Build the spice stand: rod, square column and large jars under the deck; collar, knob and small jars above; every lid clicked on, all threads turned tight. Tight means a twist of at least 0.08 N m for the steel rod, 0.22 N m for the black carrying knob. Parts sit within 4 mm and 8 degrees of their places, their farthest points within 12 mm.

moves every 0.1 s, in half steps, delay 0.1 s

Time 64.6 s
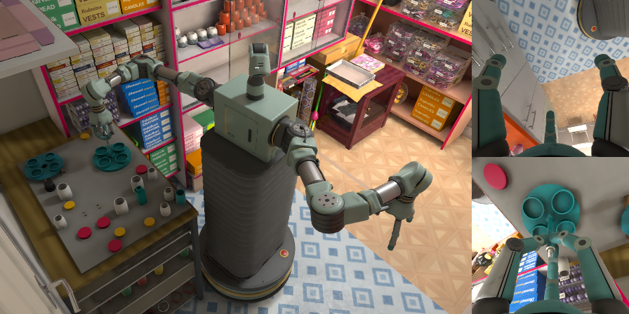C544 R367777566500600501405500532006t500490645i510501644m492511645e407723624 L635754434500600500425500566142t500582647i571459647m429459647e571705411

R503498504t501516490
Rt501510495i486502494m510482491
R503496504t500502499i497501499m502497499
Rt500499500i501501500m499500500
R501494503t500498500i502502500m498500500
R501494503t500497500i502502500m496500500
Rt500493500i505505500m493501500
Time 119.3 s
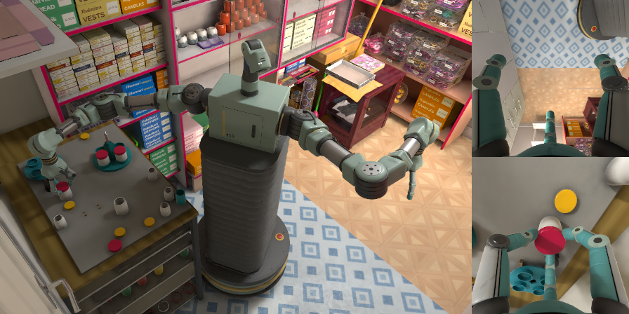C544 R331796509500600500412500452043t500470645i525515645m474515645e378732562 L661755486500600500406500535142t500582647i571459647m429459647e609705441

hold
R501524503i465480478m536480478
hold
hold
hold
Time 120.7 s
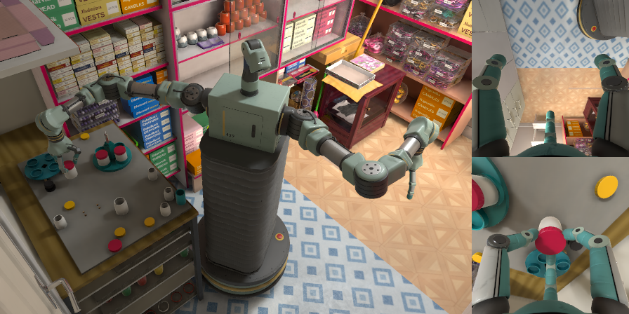C544 R333785534500600500422499438043t500471645i525516645m475516645e380721586 L661754487500600500406500535142t500582647i571459647m429459647e609705441

R511440636501474498500e545444597
R514438637501474498500e547452591
R521438636500472500500
R541436628500472500500
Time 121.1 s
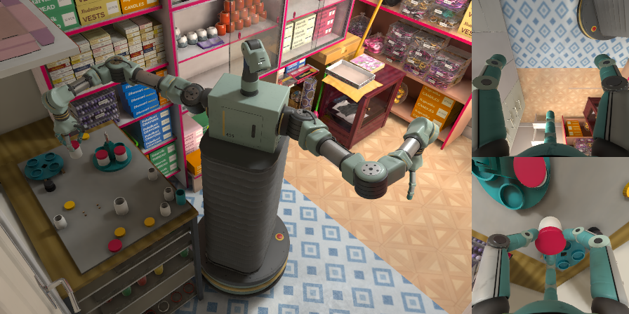C544 R335776555500600500431500427043t500471645i525516645m475516645e387711602 L660754486500600500406500535142t500582647i571459647m429459647e609705441

R566438613500470500500
R596440588500470500500e580454593
R617446562500472500500e586460590
R634462539501470498500e587470583
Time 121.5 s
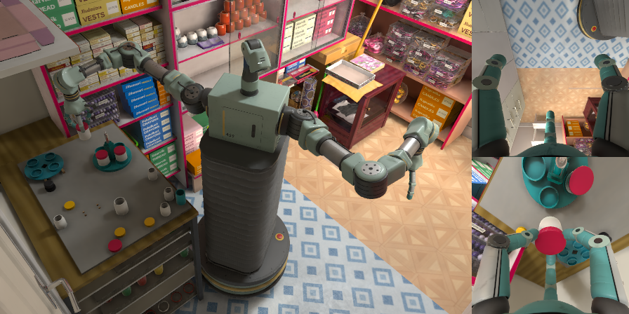C544 R343767574500600500444500417043t500471645i525516645m475516645e399703618 L660754486500600500406500535142t500582647i571459647m429459647e608705441

R639484524501470498500e583480573
R626528515501476498500e566506560
R602570509
R564600504
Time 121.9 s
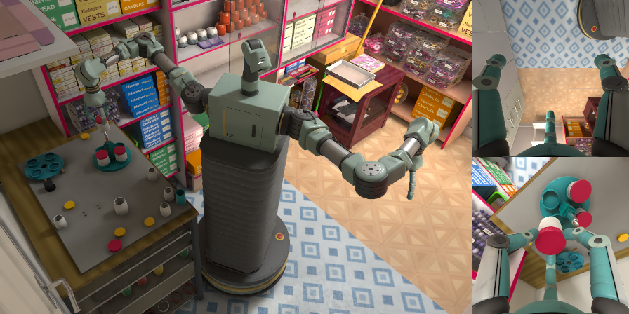C544 R364763579499600500458500409043t500471645i525516645m475516645e412700630 L661755486500600500406500535142t500582647i571459647m429459647e608705441

R534610503499498497500e504552515
R513594502e495548506
R504572502500498500500e491540500
R502540501
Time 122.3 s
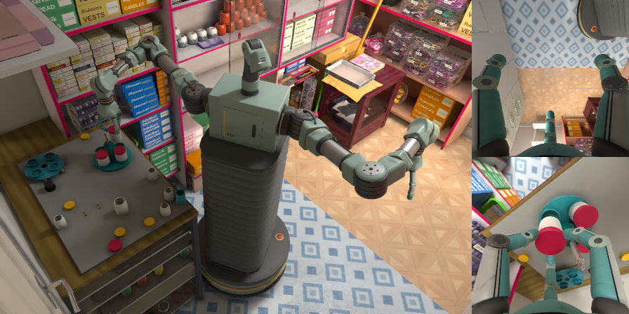C544 R372779580500600500460500408043t500471645i525516645m475516645e415707634 L660755486500600500406500535142t500582647i571459647m429459647e608705441

hold
hold
hold
hold
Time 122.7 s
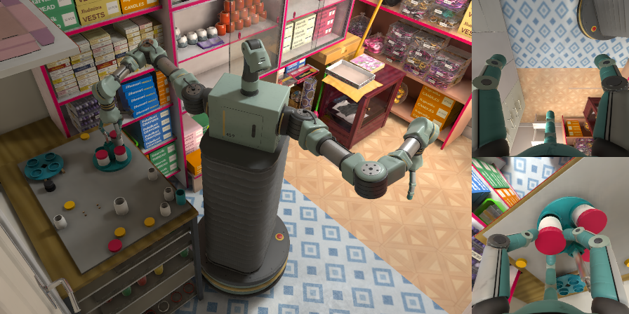C544 R373785580500600500461500408043t500471645i525516645m475516645e414710634 L660754486500600500406500535142t500582647i571459647m429459647e608705441

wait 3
R501498503
Ri465479477m535478477
hold
hold
R499510502
R500524500
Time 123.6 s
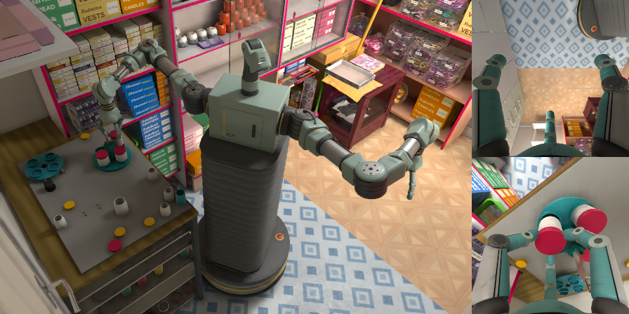C544 R372785580500600500461500408043t500471645i525516645m474516645e414710634 L660754486500600500406500535142t500582647i571459647m429459647e608705441

R500532500
R502532501
R502528501
R501524503e499518502
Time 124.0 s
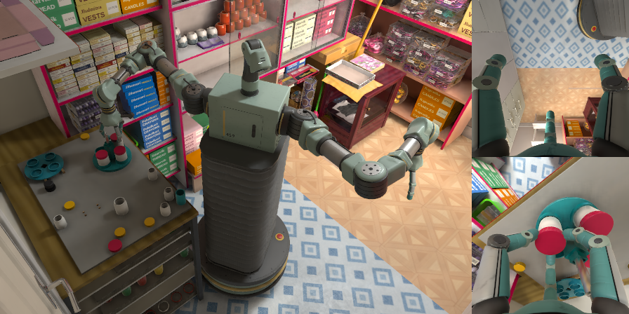C544 R372790579500600500461500408043t500471645i525516645m474516645e413712633 L660754486500600500406500535142t500582647i571459647m429459647e608705441

R501516503
hold
hold
hold
